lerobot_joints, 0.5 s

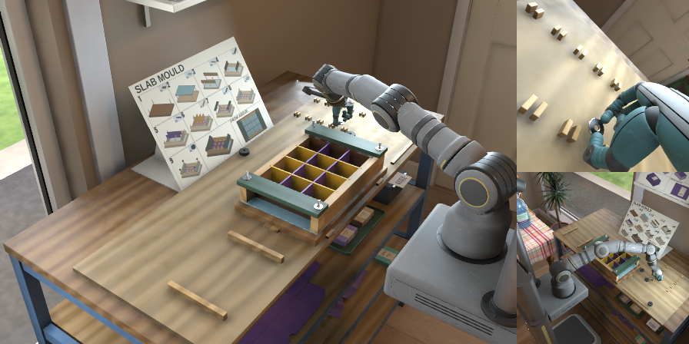R joints 11 69 -32 43 -8 63 81, 567 -326 26, 0 0 -100, -16 -99 0, 8, tips 14 24 90, 15 53 91, 5 37 55. Torso joints 542. Base. Camera -132 1048 879, 49 -67 -56, -81 -59 -1
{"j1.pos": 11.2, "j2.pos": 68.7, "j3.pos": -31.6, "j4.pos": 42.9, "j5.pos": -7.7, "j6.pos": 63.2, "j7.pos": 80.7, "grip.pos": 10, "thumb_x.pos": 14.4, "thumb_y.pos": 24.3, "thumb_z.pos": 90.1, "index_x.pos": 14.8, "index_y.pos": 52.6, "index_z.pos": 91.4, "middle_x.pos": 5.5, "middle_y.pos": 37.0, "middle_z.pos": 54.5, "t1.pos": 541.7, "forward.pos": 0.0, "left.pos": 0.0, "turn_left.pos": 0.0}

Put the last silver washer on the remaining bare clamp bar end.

{"j1.pos": 4.6, "j2.pos": 50.3, "j3.pos": -29.9, "j4.pos": 67.4, "j5.pos": -11.6, "j6.pos": 46.3, "j7.pos": 66.7, "grip.pos": 5, "thumb_x.pos": 14.4, "thumb_y.pos": 26.5, "thumb_z.pos": 90.1, "index_x.pos": 14.8, "index_y.pos": 50.6, "index_z.pos": 90.4, "middle_x.pos": 5.5, "middle_y.pos": 37.0, "middle_z.pos": 56.0, "t1.pos": 541.7, "forward.pos": 0.0, "left.pos": 0.0, "turn_left.pos": 0.0}
